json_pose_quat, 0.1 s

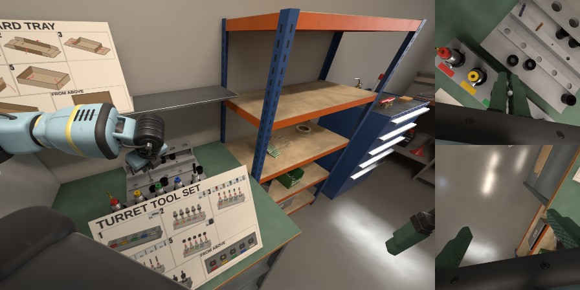R 319 -279 303, 0 1 -100, 17 99 1, 110. L 399 400 222, 14 47 -87, 96 -26 1, 5. Base. Camera 116 30 603, 76 28 -58, 34 -94 0
{"right": {"position": [0.319, -0.279, 0.303], "rotation": [0.003, -0.085, -0.996, -0.005], "gripper": 0.110}, "left": {"position": [0.399, 0.400, 0.222], "rotation": [0.150, -0.768, -0.588, -0.206], "gripper": 0.005}, "base": [0.000, 0.000, 0.000]}

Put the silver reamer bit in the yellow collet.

{"right": {"position": [0.319, -0.280, 0.303]}, "left": {"position": [0.370, 0.399, 0.231], "rotation": [0.156, -0.750, -0.614, -0.189], "gripper": 0.000}}
